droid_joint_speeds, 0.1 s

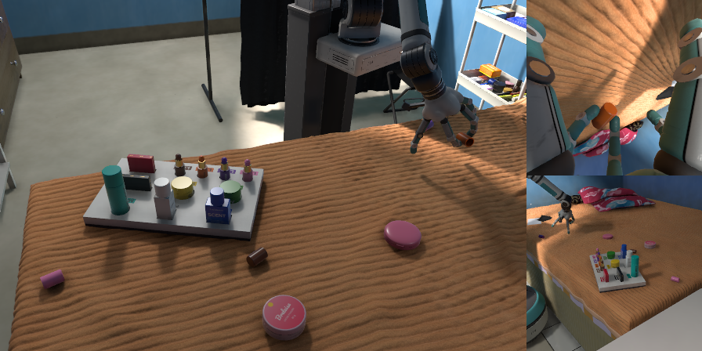R joints 34 30 104 47 53 -115, 591 -177 756, 36 46 -81, 52 62 58, 128, tips 0 -119 127, 112 -36 129, 38 53 146, -18 26 146, -31 -10 147. Torso joints 464. Base. Camera 1111 -1251 1398, -63 50 -59, 62 79 1

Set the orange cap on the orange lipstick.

[0.34, 0.11, -0.10, 0.46, 0.05, 0.52, 0.20, 0.000, 0.000, 0.000, 0.000, 0.000, 0.000, 0.000, 0.000, 0.000, 0.000, 0.000, 0.000, 0.000, 0.000, 0.000, 0.000, 0.000, 0.000, 0.00]
